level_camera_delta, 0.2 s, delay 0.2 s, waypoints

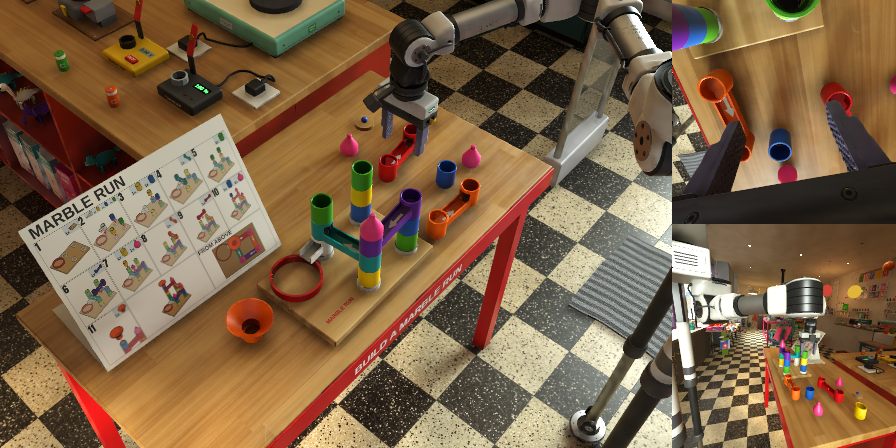R 130 951 1074, -1 100 0, -76 0 66, 68. Base. Camera 1145, 0 74 67, 100 0 0

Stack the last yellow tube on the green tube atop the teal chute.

R535527613500499500500 B500500500
